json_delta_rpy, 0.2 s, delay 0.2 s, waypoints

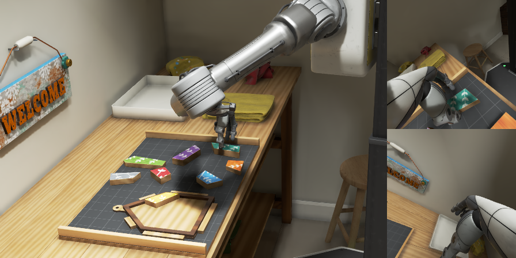R 587 61 500, 0 0 -100, 100 0 0, 104, tips 9 -10 133, 25 112 135, 7 113 135, -11 113 131. L 378 178 59, 0 0 -100, -7 100 0, 51, tips 13 -17 134, 26 -84 135, 7 -84 136, -11 -43 71. Camera -435 1804 890, 46 -80 -40, -88 -47 -6

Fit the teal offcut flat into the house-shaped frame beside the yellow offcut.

{"right": {"position": {"x": -0.1, "y": 0.2, "z": 0.0}, "rotation": {"roll": 0.0, "pitch": -0.1, "yaw": 0.0}}, "left": {"position": {"x": 0.2, "y": 0.2, "z": -15.9}, "thumb": {"thumb_x": 0.1, "thumb_y": 0.0, "thumb_z": 0.0}, "index": {"index_x": 0.0, "index_y": -0.5, "index_z": 0.0}, "ring": {"ring_x": 0.0, "ring_y": 0.0, "ring_z": 0.1}}}
